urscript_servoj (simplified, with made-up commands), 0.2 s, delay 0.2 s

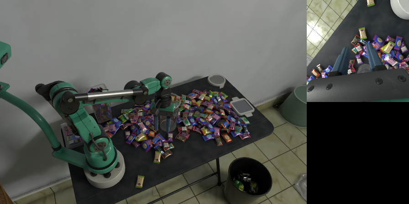R joints 38 -11 111 -14 100 -47, 146 -168 156, -28 -9 -96, -15 99 -5, 30. Camera -322 -318 795, 65 25 -72, 35 -94 -1
servoj([0.6561, -0.1930, 1.9435, -0.2513, 1.7370, -0.8182])
rq_move(154)

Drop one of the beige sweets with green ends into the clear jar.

servoj([0.5328, 0.1553, 2.4885, -0.3279, 1.8401, -0.7762])
